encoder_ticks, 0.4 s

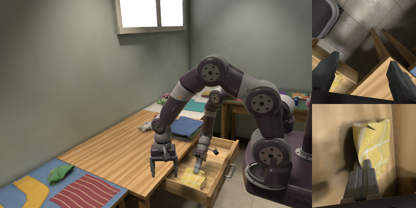R joints 11 66 32 73 70 48 -78, 427 -104 717, -1 71 -70, 0 70 71, 3. L joints 9 13 34 98 0 35 -70, 420 246 943, 1 0 -100, 87 50 1, 80. Torso joints 707. Base. Camera 29 843 1485, 54 -78 -32, -84 -54 -7
2177,2801,2415,2874,2844,2590,1162,3,2153,2196,2436,3158,2053,2444,1253,80,707,0,0,2048

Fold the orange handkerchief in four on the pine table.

2171,2804,2416,2871,2851,2589,1161,6,2153,2196,2436,3158,2053,2444,1253,80,707,0,0,2048
